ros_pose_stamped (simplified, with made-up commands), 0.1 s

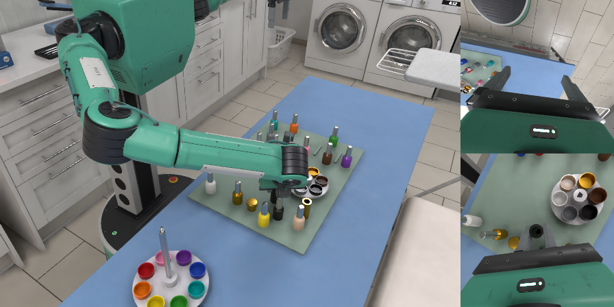R 629 -161 64, -31 45 -84, 82 57 0, 24. L 338 422 309, 1 0 -100, 0 100 0, 110. Base. Camera 881 -823 721, -41 68 -61, 85 52 1
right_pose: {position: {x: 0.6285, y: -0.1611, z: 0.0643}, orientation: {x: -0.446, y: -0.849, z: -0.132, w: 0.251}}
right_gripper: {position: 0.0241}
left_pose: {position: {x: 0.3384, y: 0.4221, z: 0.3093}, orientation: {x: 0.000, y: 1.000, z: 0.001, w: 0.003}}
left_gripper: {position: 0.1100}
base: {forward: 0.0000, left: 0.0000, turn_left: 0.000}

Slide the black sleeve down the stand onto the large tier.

right_pose: {position: {x: 0.6282, y: -0.1612, z: 0.1048}, orientation: {x: -0.451, y: -0.846, z: -0.133, w: 0.250}}
right_gripper: {position: 0.0000}
left_pose: {position: {x: 0.3379, y: 0.4223, z: 0.3096}, orientation: {x: 0.000, y: 1.000, z: 0.001, w: 0.004}}
base: {forward: 0.0001, left: 0.0001, turn_left: 0.000}
